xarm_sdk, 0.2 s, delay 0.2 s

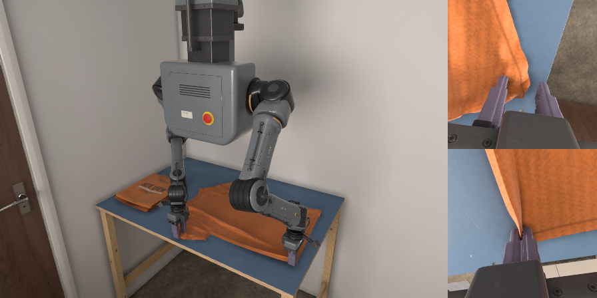R 68 -338 20, -1 0 -100, 100 0 -1, 3. L -46 163 29, 0 0 -100, -100 -1 0, 40. Base. Camera -883 -651 892, 77 52 -37, 55 -83 -1
right.set_servo_cartesian([68.0, -338.0, 19.9, -179.5, -0.1, 90.3])
right.set_gripper_position(31)
left.set_servo_cartesian([-45.7, 163.4, 29.3, 180.0, 0.3, -89.3])
left.set_gripper_position(358)
base.move(0.0, 0.0, 0.0)

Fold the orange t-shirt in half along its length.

right.set_servo_cartesian([68.0, -338.1, 19.8, -179.5, -0.1, 90.3])
right.set_gripper_position(0)
left.set_servo_cartesian([-46.2, 164.3, 17.7, 180.0, 0.3, -89.4])
base.move(0.1, 0.0, 0.0)
